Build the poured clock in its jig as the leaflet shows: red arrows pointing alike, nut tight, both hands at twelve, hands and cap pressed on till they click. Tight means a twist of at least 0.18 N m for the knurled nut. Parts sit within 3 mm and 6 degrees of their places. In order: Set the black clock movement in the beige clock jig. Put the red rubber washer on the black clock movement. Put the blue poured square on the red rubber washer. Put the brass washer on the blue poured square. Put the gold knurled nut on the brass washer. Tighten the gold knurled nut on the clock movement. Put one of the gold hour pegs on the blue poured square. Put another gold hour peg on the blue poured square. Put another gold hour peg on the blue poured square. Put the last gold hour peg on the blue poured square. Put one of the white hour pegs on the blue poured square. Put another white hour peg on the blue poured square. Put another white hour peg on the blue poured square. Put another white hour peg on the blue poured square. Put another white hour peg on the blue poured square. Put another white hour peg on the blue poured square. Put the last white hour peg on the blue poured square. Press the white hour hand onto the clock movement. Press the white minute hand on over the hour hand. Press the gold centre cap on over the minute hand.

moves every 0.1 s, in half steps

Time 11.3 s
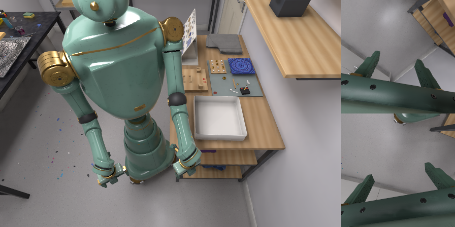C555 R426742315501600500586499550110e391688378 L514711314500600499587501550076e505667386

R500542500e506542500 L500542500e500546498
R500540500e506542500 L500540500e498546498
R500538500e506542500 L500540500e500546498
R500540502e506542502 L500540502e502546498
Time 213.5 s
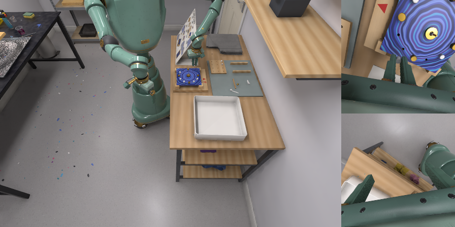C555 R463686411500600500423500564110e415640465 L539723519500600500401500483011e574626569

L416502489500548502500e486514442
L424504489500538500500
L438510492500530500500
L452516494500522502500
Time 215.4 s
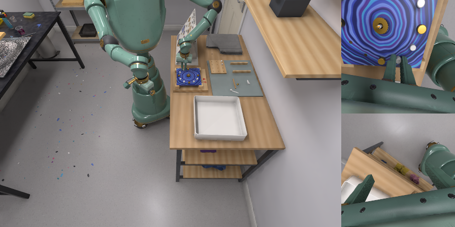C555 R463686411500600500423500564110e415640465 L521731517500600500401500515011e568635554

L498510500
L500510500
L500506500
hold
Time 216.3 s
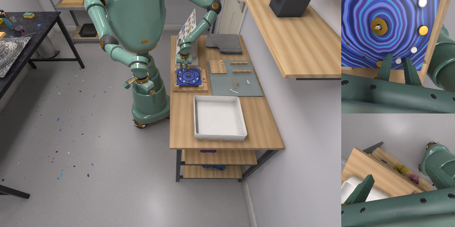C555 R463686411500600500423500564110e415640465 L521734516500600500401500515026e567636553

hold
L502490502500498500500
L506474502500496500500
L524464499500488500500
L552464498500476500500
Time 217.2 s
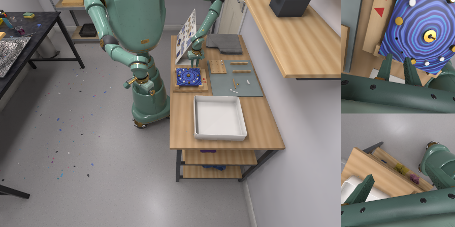C555 R463686411500600500423500564110e415640465 L545725518500600500403500476026e574626569

L615502528500432498500
L613506536500430498500
L610508542500430500500
L608510546500430500500
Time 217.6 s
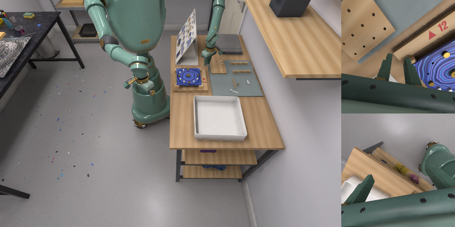C555 R463686411500600500423500564110e415640465 L569726525499600500428500431026e575624580

L602512548500436498500e501490526
L598510548502440498500
L586510547502450498500
L574512543500460498500
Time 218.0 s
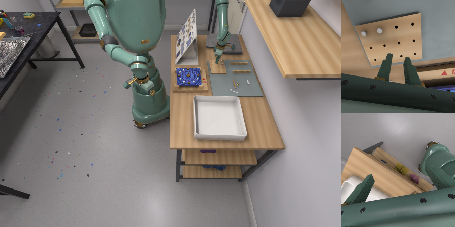C555 R463686411500600500423500564110e415640465 L590728535499600500464500407026e575622585

L561514538500468498500
L551516530500476498500
L537518523500484498500
L520520513500490500500
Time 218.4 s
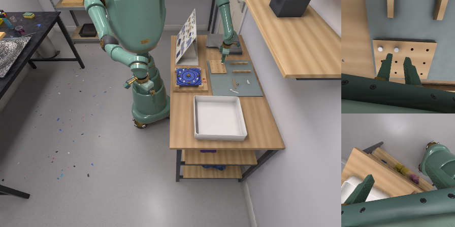C555 R463686411500600500423500564110e415640465 L601732542500600500483500401026e574625585

L508516506
hold
hold
hold
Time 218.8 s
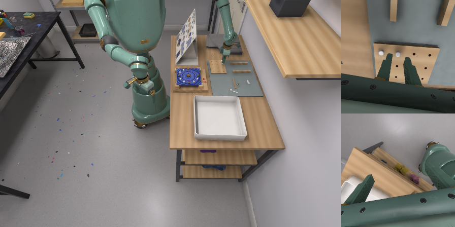C555 R463686411500600500423500564110e415640465 L602734543500600500485500401026e574626584

L500512502
L500524502
L500528500
L500524500
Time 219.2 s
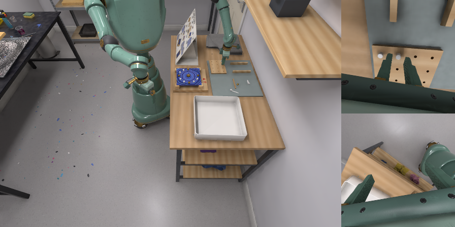C555 R463686411500600500423500564110e415640465 L602738543500600500485500401026e574629581

L500520500
L500514502
L500508500
hold
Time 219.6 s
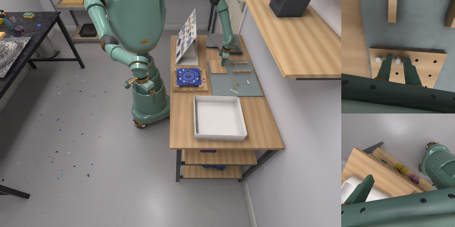C555 R463686411500600500423500564110e415640465 L603742543500600500485500401026e573631580

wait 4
L500498502
hold
hold
hold
L500500502500498500480
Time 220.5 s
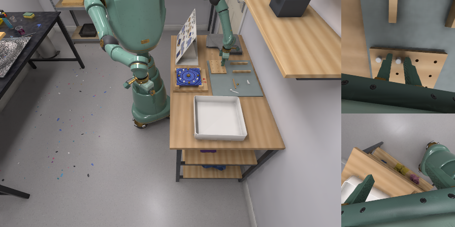C555 R463686411500600500423500564110e415640465 L603742543500600500485500401026e573631580

hold
L498498500500500500500
hold
L500492500
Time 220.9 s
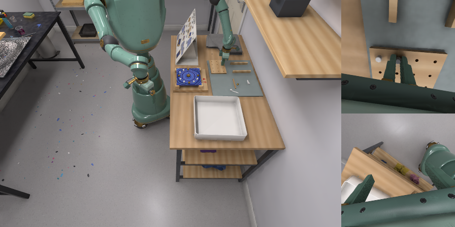C555 R463686411500600500423500564110e415640465 L603741543500600500485500401011e573631580

L500480500500502500500
L488470494500508500500
L469468485500516500500
L447470476500528500500e504472512
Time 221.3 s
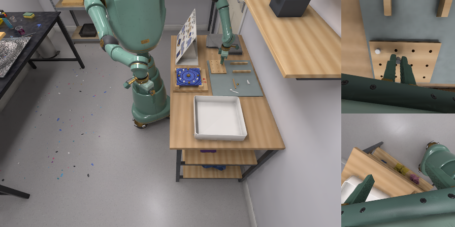C555 R463686411500600500423500564110e415640465 L598736541500600500477500403011e574627583

L427476469500540500500e504478504
L411478463500552502500e504482498
L403480462500562502500e502492496
L400478460500568502500e502496490
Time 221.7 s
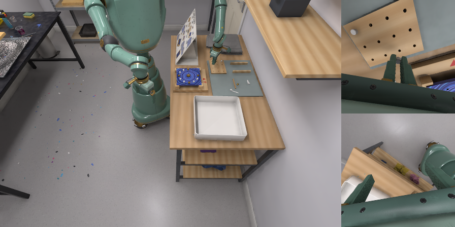C555 R463686411500600500423500564110e415640465 L579731533501600500440500420011e575624583

L403478464500568502500
L405476463500566502500
L407478463500566502500
L411480463500562502500
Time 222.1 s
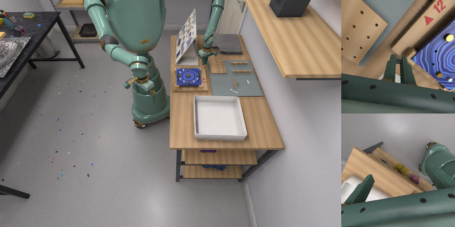C555 R463686411500600500423500564110e415640465 L559726525500600500409501458011e575624578

L417484467500554502500
L425490471500546502500
L433496472498538500500
L445502478498528502500
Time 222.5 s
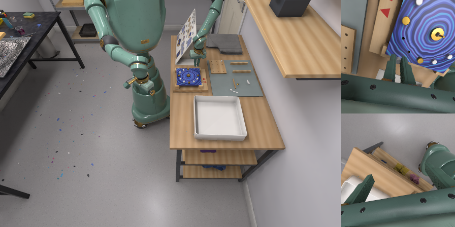C555 R463686411500600500423500564110e415640465 L544725518500600500401500489011e574626570

L457510484500520502500e491510460
L472516489500514500500
L488520494
L498516500
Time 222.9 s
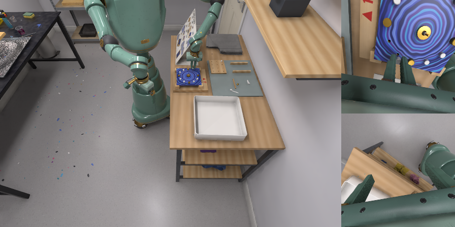C555 R463686411500600500423500564110e415640465 L539728516500600500400500497011e572628563

hold
hold
hold
L498500500
L500504500
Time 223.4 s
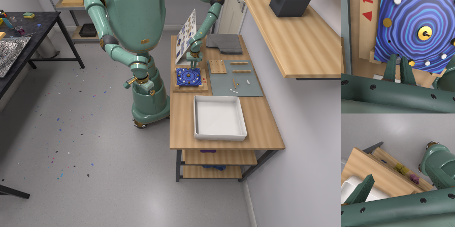C555 R463686411500600500423500564110e415640465 L539729516500600500400500497011e572629563

L500508500
L500508500
L500508500
L500510500
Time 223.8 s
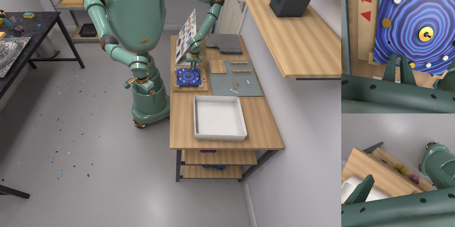C555 R463686411500600500423500564110e415640465 L539731516500600500400500497011e572630562

L500510500
L500510500
L500510500
L500506500
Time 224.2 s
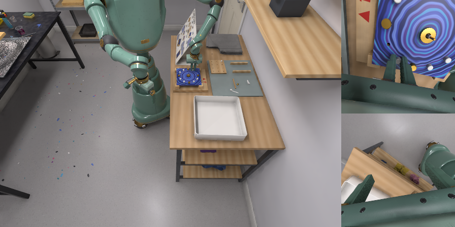C555 R463686411500600500423500564110e415640465 L539733516500600500400500497011e571631562

hold
hold
L498500502500502500515
hold
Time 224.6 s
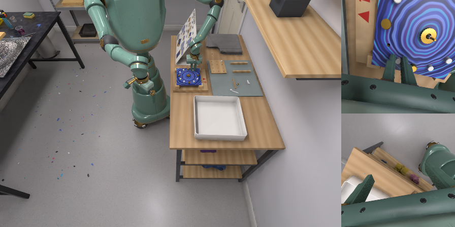C555 R463686411500600500423500564110e415640465 L539733516500600500400500498026e571631562

L500500500500500500500
L500498500
L502490500500498500500
L506474502500496500500
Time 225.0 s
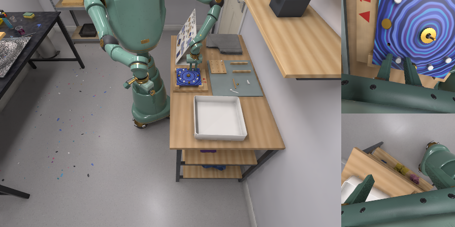C555 R463686411500600500423500564110e415640465 L540732516500600500400500497026e571631562

L524466507500488500500
L553468518500474500500
L579480529500458500500
L601494538500444500500
